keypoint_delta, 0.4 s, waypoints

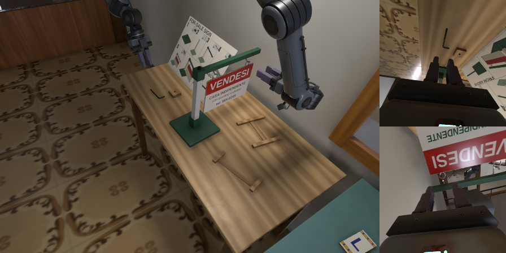R 317 531 799, -58 4 81, -81 -4 -58, 46. L -192 627 986, 25 91 -34, 81 -1 58, 22. Base. Camera 790, 2 74 68, 100 -3 0

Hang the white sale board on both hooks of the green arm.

done
